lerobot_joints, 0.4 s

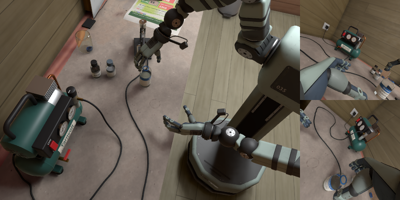R joints 155 6 -74 126 -47 -5 -26, 332 -496 1042, 0 0 -100, 93 -38 0, 75, tips 12 -5 104, 18 83 105, 3 83 105, -11 84 102. L joints 86 -1 66 88 -16 17 -7, 423 -295 1000, -34 -92 -18, -94 34 0, 78, tips 13 6 105, 18 -85 105, 3 -84 105, -11 -85 102. Torso joints 720. Camera 838 -140 1747, -45 -30 -84, -62 78 5
{"right_j1.pos": 155.3, "right_j2.pos": 6.1, "right_j3.pos": -74.4, "right_j4.pos": 126.5, "right_j5.pos": -47.4, "right_j6.pos": -4.6, "right_j7.pos": -26.1, "right_grip.pos": 94, "right_thumb_x.pos": 12.2, "right_thumb_y.pos": -4.8, "right_thumb_z.pos": 104.2, "right_index_x.pos": 17.7, "right_index_y.pos": 83.3, "right_index_z.pos": 105.4, "right_middle_x.pos": 3.2, "right_middle_y.pos": 83.0, "right_middle_z.pos": 105.3, "right_ring_x.pos": -10.6, "right_ring_y.pos": 83.5, "right_ring_z.pos": 102.4, "left_j1.pos": 86.3, "left_j2.pos": -1.4, "left_j3.pos": 66.2, "left_j4.pos": 88.0, "left_j5.pos": -16.1, "left_j6.pos": 17.4, "left_j7.pos": -7.0, "left_grip.pos": 97, "left_thumb_x.pos": 12.7, "left_thumb_y.pos": 6.2, "left_thumb_z.pos": 104.5, "left_index_x.pos": 17.8, "left_index_y.pos": -84.6, "left_index_z.pos": 105.3, "left_middle_x.pos": 3.3, "left_middle_y.pos": -84.1, "left_middle_z.pos": 105.5, "left_ring_x.pos": -10.6, "left_ring_y.pos": -85.1, "left_ring_z.pos": 102.3, "t1.pos": 720.0}

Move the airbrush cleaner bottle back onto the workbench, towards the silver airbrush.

{"right_j1.pos": 154.7, "right_j2.pos": -4.3, "right_j3.pos": -86.1, "right_j4.pos": 130.4, "right_j5.pos": -58.2, "right_j6.pos": -12.8, "right_j7.pos": -24.4, "right_grip.pos": 93, "right_thumb_x.pos": 12.3, "right_thumb_y.pos": -4.8, "right_thumb_z.pos": 104.2, "right_index_x.pos": 17.7, "right_index_y.pos": 83.3, "right_index_z.pos": 105.4, "right_middle_x.pos": 3.3, "right_middle_y.pos": 82.5, "right_middle_z.pos": 105.1, "right_ring_x.pos": -10.5, "right_ring_y.pos": 83.4, "right_ring_z.pos": 102.3, "left_j1.pos": 86.2, "left_j2.pos": -1.6, "left_j3.pos": 66.2, "left_j4.pos": 87.7, "left_j5.pos": -16.1, "left_j6.pos": 17.3, "left_j7.pos": -7.1, "left_grip.pos": 97, "left_thumb_x.pos": 12.7, "left_thumb_y.pos": 6.4, "left_thumb_z.pos": 104.5, "left_index_x.pos": 17.7, "left_index_y.pos": -84.6, "left_index_z.pos": 105.4, "left_middle_x.pos": 3.4, "left_middle_y.pos": -84.3, "left_middle_z.pos": 105.5, "left_ring_x.pos": -10.5, "left_ring_y.pos": -85.3, "left_ring_z.pos": 102.2, "t1.pos": 720.7}
